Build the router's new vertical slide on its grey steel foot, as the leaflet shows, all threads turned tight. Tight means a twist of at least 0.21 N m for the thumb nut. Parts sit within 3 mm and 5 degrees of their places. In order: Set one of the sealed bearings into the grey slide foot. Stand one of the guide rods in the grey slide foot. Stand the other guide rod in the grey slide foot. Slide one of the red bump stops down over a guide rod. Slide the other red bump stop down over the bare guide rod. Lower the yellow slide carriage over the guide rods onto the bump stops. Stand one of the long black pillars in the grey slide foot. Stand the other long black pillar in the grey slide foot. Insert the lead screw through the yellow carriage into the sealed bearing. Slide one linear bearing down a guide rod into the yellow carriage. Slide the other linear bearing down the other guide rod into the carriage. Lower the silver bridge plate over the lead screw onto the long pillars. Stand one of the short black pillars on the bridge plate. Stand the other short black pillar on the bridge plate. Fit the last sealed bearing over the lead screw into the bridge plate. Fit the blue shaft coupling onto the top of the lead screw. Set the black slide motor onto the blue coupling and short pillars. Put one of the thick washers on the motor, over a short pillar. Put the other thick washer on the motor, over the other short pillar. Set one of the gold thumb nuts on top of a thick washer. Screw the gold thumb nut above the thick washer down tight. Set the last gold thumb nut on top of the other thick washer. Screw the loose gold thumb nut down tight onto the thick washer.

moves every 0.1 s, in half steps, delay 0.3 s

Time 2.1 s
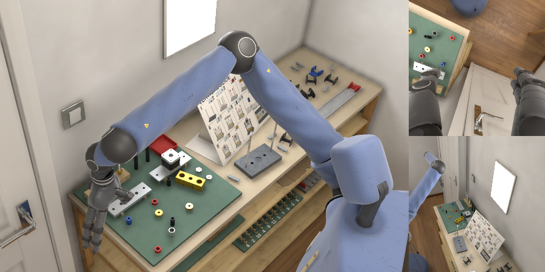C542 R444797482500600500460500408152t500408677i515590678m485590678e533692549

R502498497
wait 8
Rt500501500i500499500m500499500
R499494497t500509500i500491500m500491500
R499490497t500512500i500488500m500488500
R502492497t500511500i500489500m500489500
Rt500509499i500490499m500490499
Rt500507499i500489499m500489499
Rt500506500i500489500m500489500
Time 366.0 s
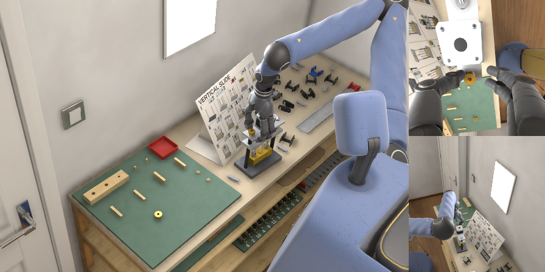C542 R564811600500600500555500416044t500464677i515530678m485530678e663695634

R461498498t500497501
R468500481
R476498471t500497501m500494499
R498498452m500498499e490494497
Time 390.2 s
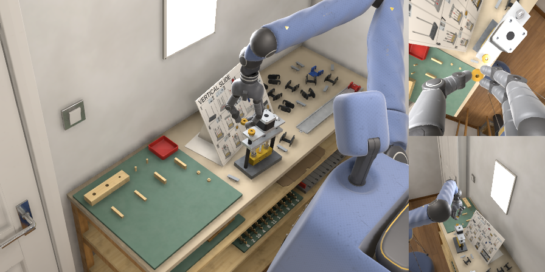C542 R552794600503600499596497472016t500478676i515516678m485517678e654678624

R582506565e585544506
R579522562e579552508
R564546550502498499500e559556513
R545564534e539556518
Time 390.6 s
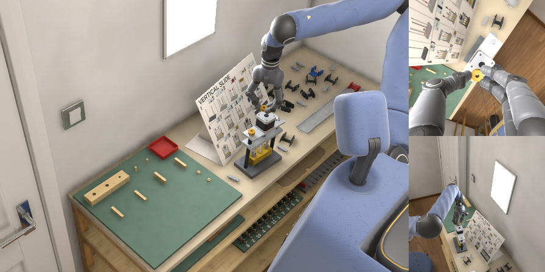C542 R571790614502600498596497472016t500478676i515516678m485517678e676684624

R524560519e514542518
R509542506
R501520498
hold
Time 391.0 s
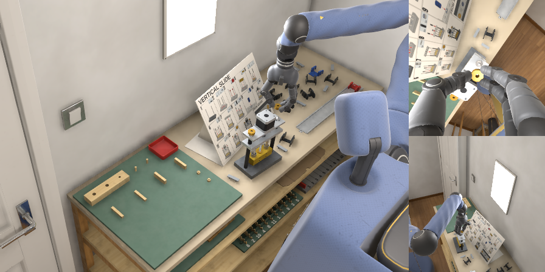C542 R585799625502600498596497473016t500478676i515516678m485517678e690695627

hold
hold
R501498498t500507498
R501502498
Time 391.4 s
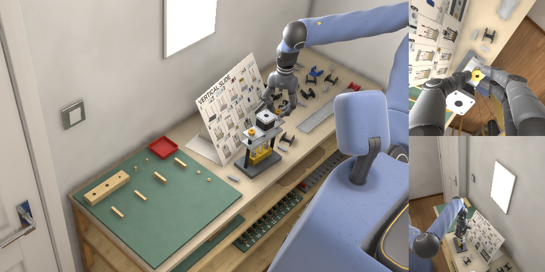C542 R586806626503600499596497473016t500478676i515516678m485517678e690698628

R499506496
R500506494
R501506496
R501506496
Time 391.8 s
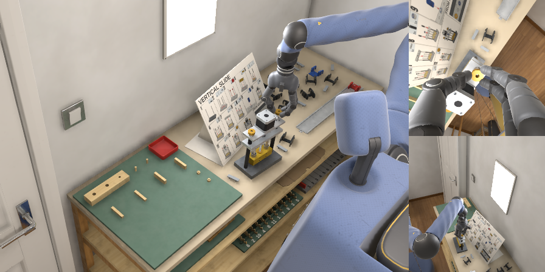C542 R586806627503600499596497473016t500478676i515516678m485517678e690698629

R501506496
R499506496
R499506496
hold
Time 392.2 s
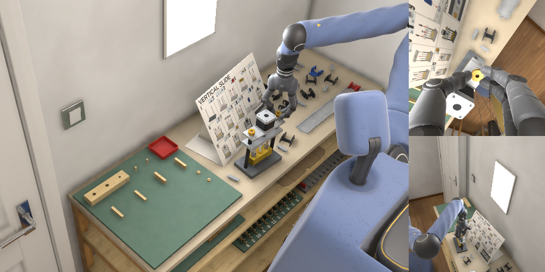C542 R586808626503600499596497473016t500478676i515516678m485517678e689699629

hold
R501498498
hold
hold
hold
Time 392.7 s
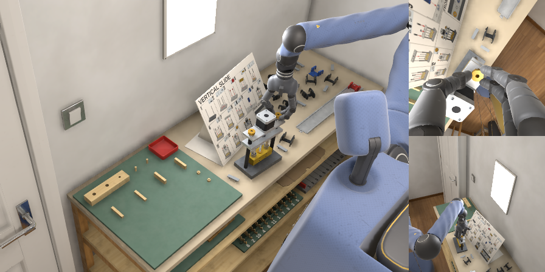C542 R586810626503600499596497473016t500478676i515516678m485517678e689700630

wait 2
R501498498500512500500
R501498498500524500500
R501498498500528500500
R501498496501530498500
R501498496501530498500
R501498498500528500500
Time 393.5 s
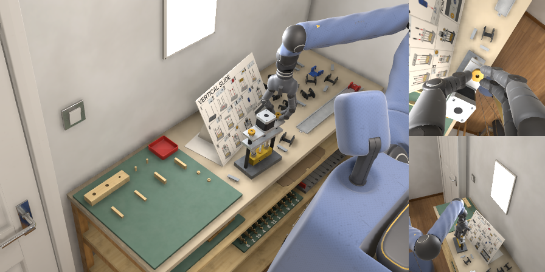C542 R586810626503600499593497465016t500479676i515516678m485517678e690701630

R501496498500528500500e508506500
R501496496500528500500
R499498496500518500500
hold
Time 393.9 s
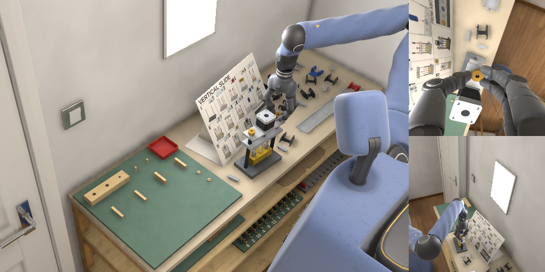C542 R586810626503600498584496445016t500479676i515516678m485517678e690702630

hold
Rt500505498i500496499m500497499
Rt500502500i500499500m500499500
Rt500499500i500501500m500501500
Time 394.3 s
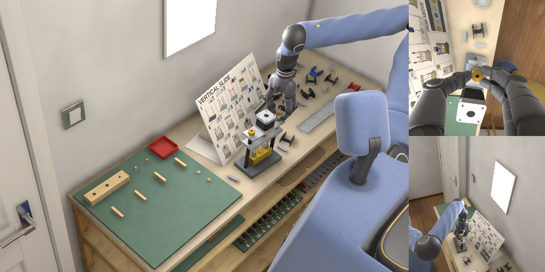C542 R586810626503600497576496435016t500478676i515516678m485517678e690702630

Rt500498500i500502500m500502500
Rt500497500i500503500m500504500
Rt500496500i500504500m500505500
Rt500490500i500514500m500512500
Rt500493500i500512500m500510500
Ri500509500
Ri500503500
hold
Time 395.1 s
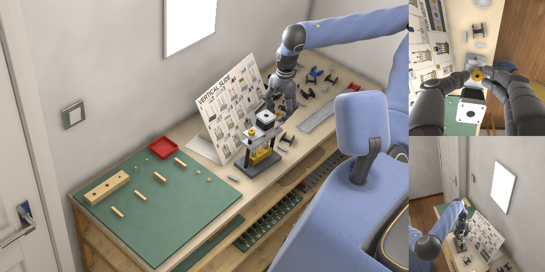C542 R586810626503600497576496435028t500473677i515522678m485523678e690702630

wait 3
R501496498502500501500
R501498496
R501500496503500503500
R501500496
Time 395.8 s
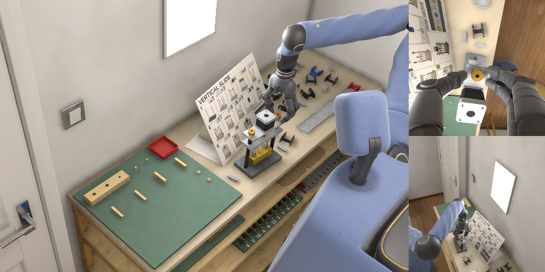C542 R586810626503600497576496435040t500468677i515531678m485530678e690702630

R501498496503500503500
hold
hold
hold
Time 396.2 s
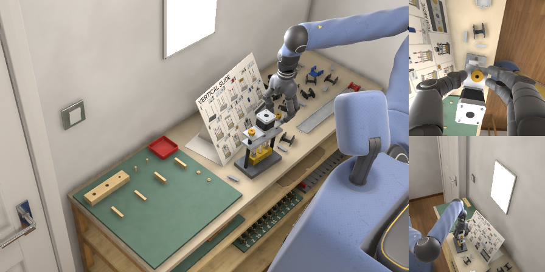C542 R586810626501600499576498435040t500468677i515531678m485530678e691703630

R501498496
hold
R502498494
hold
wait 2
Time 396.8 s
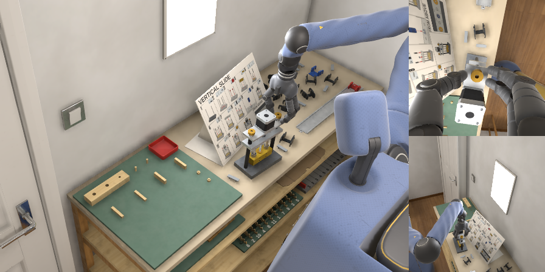C542 R586810626501600500576499435040t500468677i515531678m485530678e692703630

R502496469
R505496448499500502500e512502495
R509496467
R508496500
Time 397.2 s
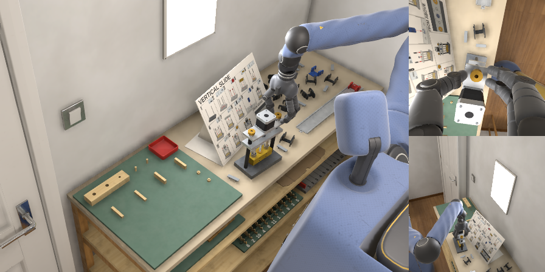C542 R586810625501600500576499435040t500468677i515531678m485530678e692703630

R510498517t500503499
R513498520t500504499
R516498517t500505499
R520498511t500507499
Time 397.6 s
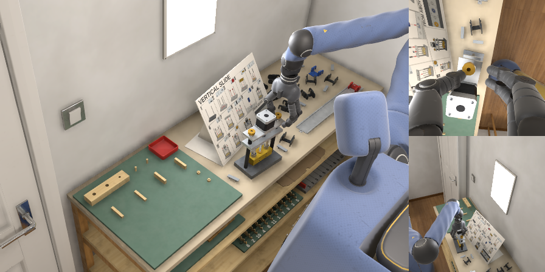C542 R587810621500600500576500435043t500465677i515531678m485530678e694703629

R523498508t500508499
R518498509t500509498
R488498522t500510498e486494505
R455496532t500509498e452474510
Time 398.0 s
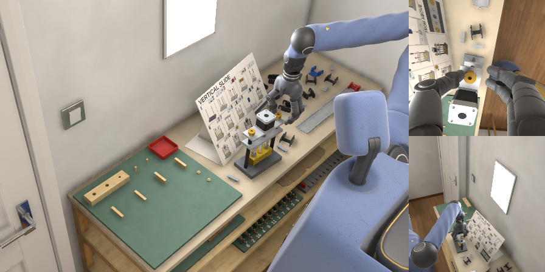C542 R591810625500600500576500435045t500463677i515531678m485530678e697706629

R447496515t500502500e450474510
R462498488t500497501
R476498473t500496501
R486498465t500496500m500494499
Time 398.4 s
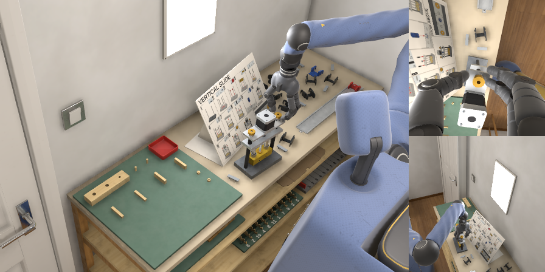C542 R586810630500600499576499435037t500473676i515531678m485533678e694704630

R512496454t500498500i500496499m500498500
R536496447i500495499e545520493
R536498472m500501500
R520498503i500499500
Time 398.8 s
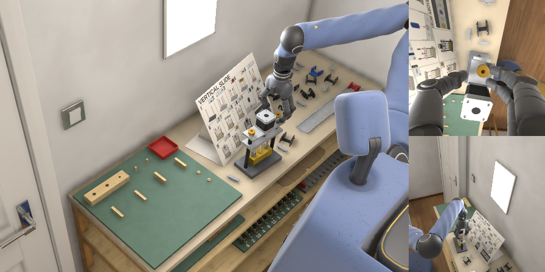C542 R582810625500600500576500435041t500469676i515534679m485530678e687701631

R510498519
R511500520
R517500515t500504499
R522498512t500505499
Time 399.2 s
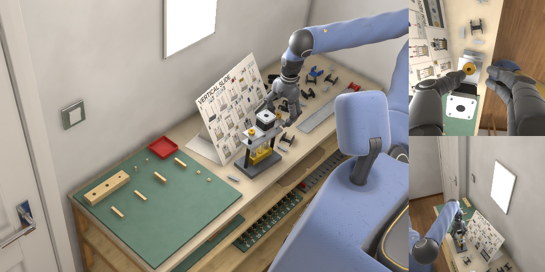C542 R587810621500600500576500435043t500465677i515530678m485531678e693704630

R525496508
R518496509t500508499
R486496521t500509499e485492502
R453498531t500509498e450470508
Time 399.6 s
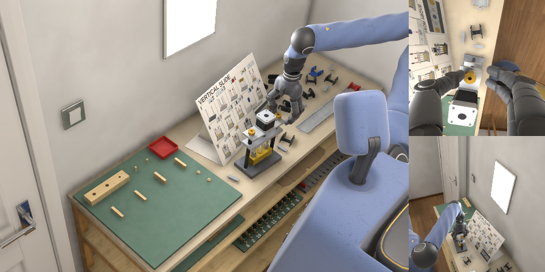C542 R591810625500600500576500435045t500463677i515530678m485531678e697707630

R447498515t500502499
R462498488t500498500
R476496473t500496501m500495499
R486496465m500495499
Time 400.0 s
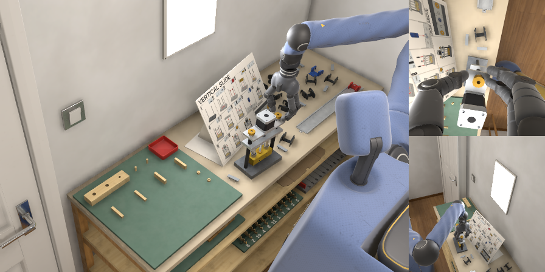C542 R586810630500600499576499435037t500472676i515530678m485533678e694704630

R511496451m500498500
R536496447i500495499e543520493
R538498473
R520498503i500499500
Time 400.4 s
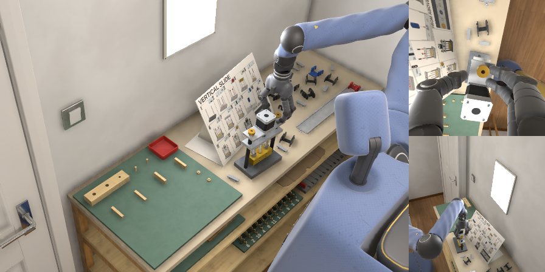C542 R582810625500600500576500435041t500469677i515533679m485531678e687701631

R510498519
R511500520i500501500
R517498515t500504499
R522498512t500505499
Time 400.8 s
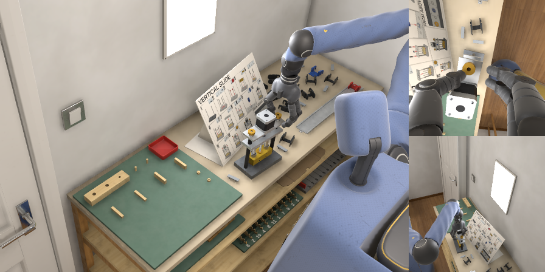C542 R587810621500600500576500435043t500465677i515530678m485530678e694704630

R523498508t500507499
R518498509t500508498
R486496521t500509498e485492502
R455496532t500509498e450472508
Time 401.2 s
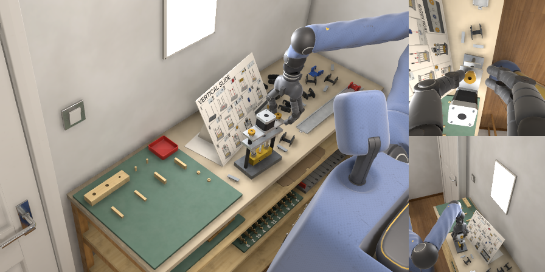C542 R591810625500600500576500435045t500463677i515531678m485530678e697707630

R447496515t500503500
R462498488t500498501
R476498473t500496501
R486498465i500499500m500495499
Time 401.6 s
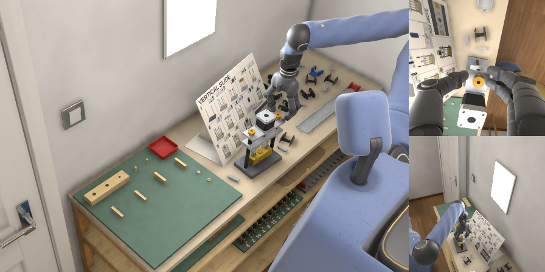C542 R586810630500600499576499435038t500472676i515531678m485533679e694705630

R510496453
R536498447i500495499e543518493
R536498472m500501500
R520496503i500499500
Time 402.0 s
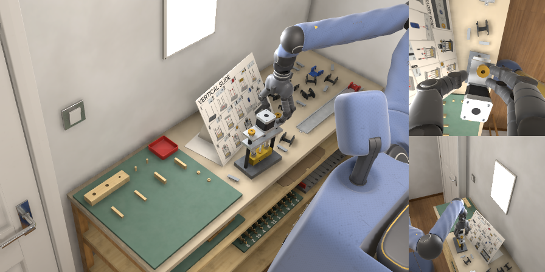C542 R582811625500600500576500435041t500469677i515534679m485530678e687701631

R512498518
R511498520
R517498515t500504499
R520498511t500506499
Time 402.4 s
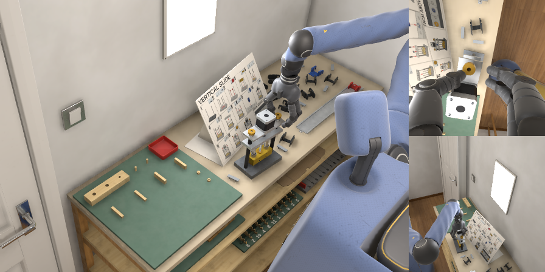C542 R587810621500600500576500435043t500465677i515530678m485531678e693704630

R523498508
R518496509t500509498
R488496524t500510498e487494503
R454498534t500509498e452472508
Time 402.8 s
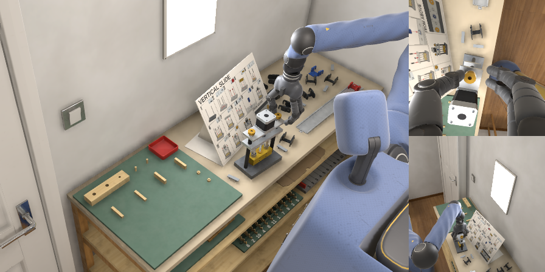C542 R591811625500600500576500435045t500463677i515530678m485531678e697707630

R447498515t500502500m500499500
R460498488t500497501
R475496471t500496501
R487496464m500494499
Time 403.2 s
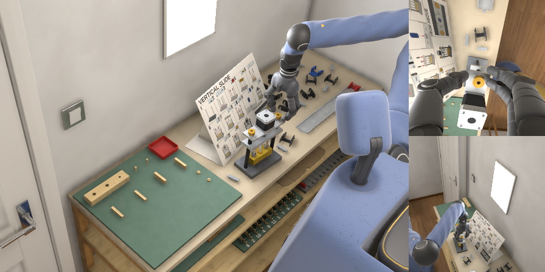C542 R586811630500600499576499435037t500472676i515530678m485533678e694705630

R512496454m500498499
R538498448i500495499e546520491
R536498472m500501500e543522493
R520496503i500499500
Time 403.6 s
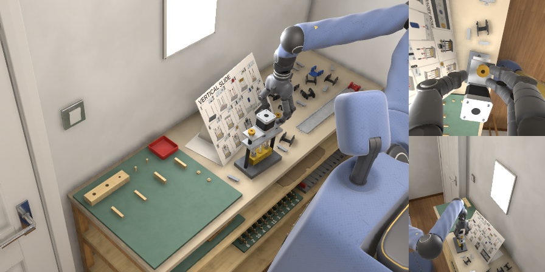C542 R582811625500600500576500435041t500469677i515533679m485530678e687701631

R510498519i500501500
R511498520i500501500
R517498515t500505499
R520496511
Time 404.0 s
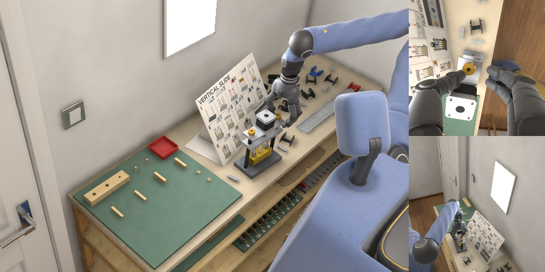C542 R587810621500600500576500435043t500465677i515530678m485530678e694704630

R522496510t500507498
R518498509t500509498
R488498522t500510498e487494503
R454498534t500509498
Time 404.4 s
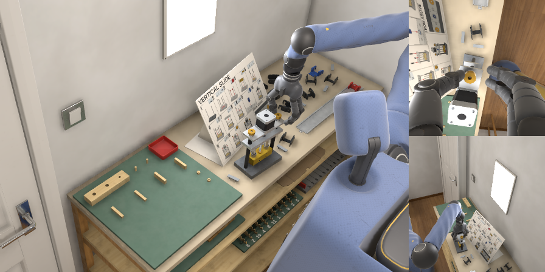C542 R591811625500600500576500435045t500463678i515531678m485530678e697707630

R447496515t500503500
R464498489t500497501
R496496474t500496501m500495499
R517496473m500494499
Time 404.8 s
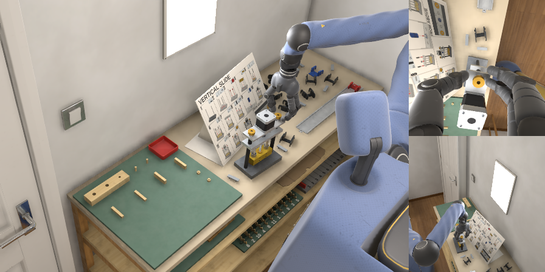C542 R586811630500600499576499435037t500472675i515531678m485533678e694705630

R517496482t500498500i500499500m500497500
R506498491m500499500
Rm500501500
Rm500501500
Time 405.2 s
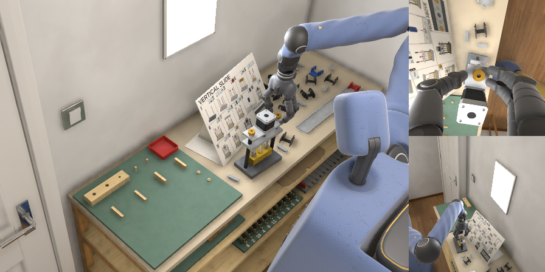C542 R586811626500600500576500435040t500469676i515531678m485530678e692704631

hold
hold
R503496497
R502494499
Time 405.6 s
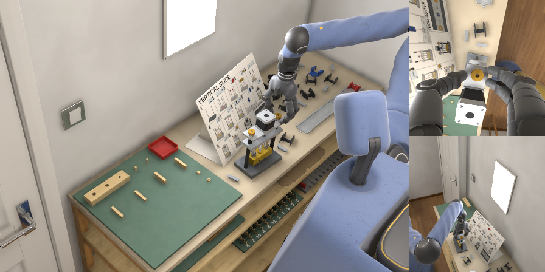C542 R586811626500600500576500435040t500468676i515531678m485530678e692704631

hold
hold
R499498496
hold
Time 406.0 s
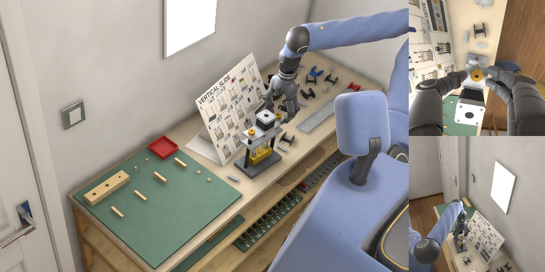C542 R586810626500600500576500435040t500468676i515531678m485530678e693705631

R503498482e503498497
R505498456
R508498454
R508498486
R508498510
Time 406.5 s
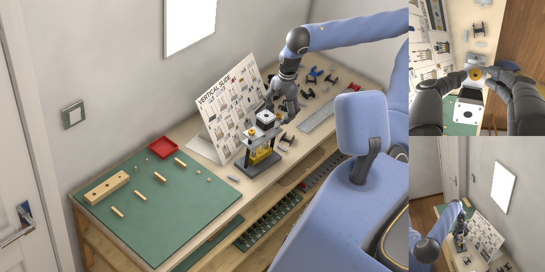C542 R587811624500600500576500435040t500468676i515531678m485530678e693704630

R511498520t500504500
R516498519
R519498515t500506499
R522498510
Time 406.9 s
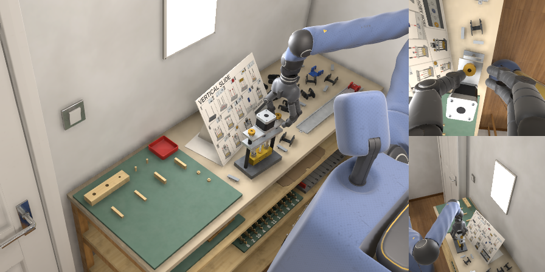C542 R588811622500600500576500435044t500465677i515531678m485530678e694704630

R523498506t500509498
R504498516e504502499
R467498531t500510498
R448496526t500507498
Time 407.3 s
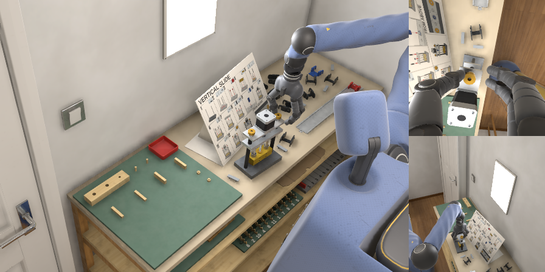C542 R591811625500600500576500435045t500463678i515531678m485530678e698708630

R454498501t500499500
R470498480502500501500t500496501
R477496469t500495501m500494499
R496496458e501496498
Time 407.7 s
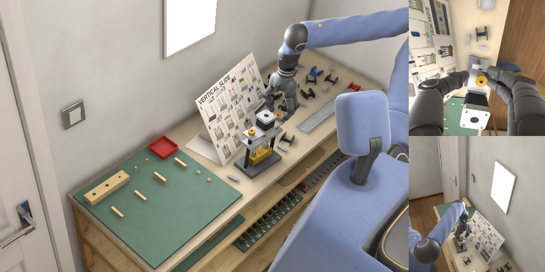C542 R585811630501600499576499435037t500473675i515531678m485535679e692704631

R529496445i500494499m500499500e535512493
R542496457e550524492
R527498490i500499499
R511500515
